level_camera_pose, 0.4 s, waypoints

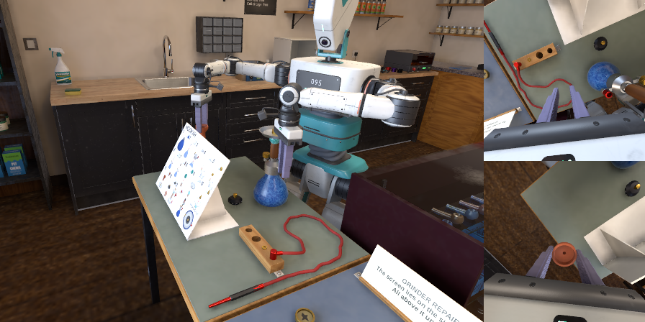R -167 484 1408, -1 100 -1, -28 -1 -96, 57. L 156 470 950, 1 100 0, -23 0 97, 28. Base. Camera 687, 1 42 91, 100 -3 0
R458621602499600499472499404057 L539617487501600500477500597028 B500500500

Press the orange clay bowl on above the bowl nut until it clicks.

R476604602500600500494500400047
